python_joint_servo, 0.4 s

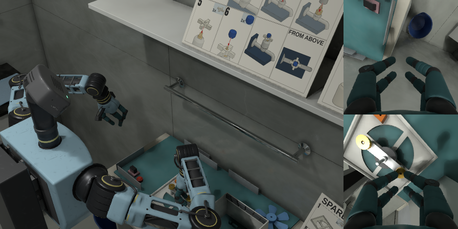R joints 58 57 -70 117 -108 91 -77, 410 -209 69, 0 1 -100, 69 -72 0, 10, tips 18 -13 130, 19 14 131, -19 13 131, -19 -13 131. L joints 76 68 -72 129 72 -87 -9, 446 235 180, 33 0 -94, -35 93 -13, 20, tips 18 18 131, 19 -18 131, -19 -17 131, -19 18 131. Torso joints 684. Camera -334 -983 1264, 53 60 -60, 72 -69 -5
right.servo_j([1.016, 0.992, -1.216, 2.047, -1.887, 1.591, -1.336])
right.gripper.move(0.010)
right.move_thumb(0.018, -0.013, 0.130)
right.move_index(0.019, 0.014, 0.131)
right.move_middle(-0.019, 0.013, 0.131)
right.move_ring(-0.019, -0.013, 0.131)
left.servo_j([1.331, 1.193, -1.261, 2.249, 1.263, -1.518, -0.153])
left.gripper.move(0.020)
left.move_thumb(0.018, 0.018, 0.131)
left.move_index(0.019, -0.018, 0.131)
left.move_middle(-0.019, -0.017, 0.131)
left.move_ring(-0.019, 0.018, 0.131)
torso.move(0.684)

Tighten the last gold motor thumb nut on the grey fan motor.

right.servo_j([1.007, 0.984, -1.195, 2.066, -1.889, 1.618, -1.095])
right.gripper.move(0.012)
right.move_thumb(0.019, -0.015, 0.132)
right.move_index(0.019, 0.014, 0.132)
right.move_middle(-0.019, 0.014, 0.131)
left.servo_j([1.332, 1.194, -1.260, 2.252, 1.264, -1.519, -0.152])
left.move_thumb(0.019, 0.018, 0.131)
